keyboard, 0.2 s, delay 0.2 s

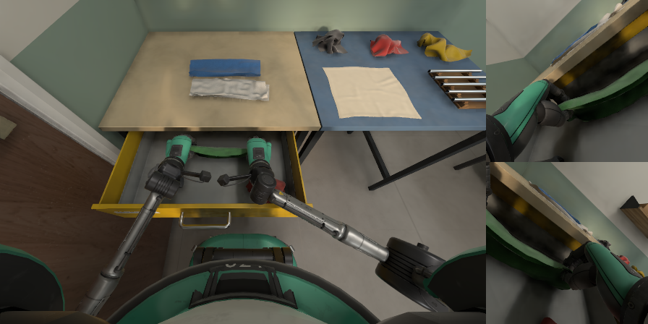R 32 507 318, -1 87 50, 0 -50 87, 0, tips 15 42 123, 21 56 125, 4 57 125, -12 52 122, -27 55 109. L -185 506 326, 0 87 49, 0 49 -87, 0, tips 15 -42 123, 21 -56 125, 4 -56 125, -12 -51 122, -28 -53 110. Base. Head 0 50. Camera 1201, 0 88 47, 100 0 0

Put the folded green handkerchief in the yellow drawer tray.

R> f2 s9 k2 x1 L> f2 s9 k2
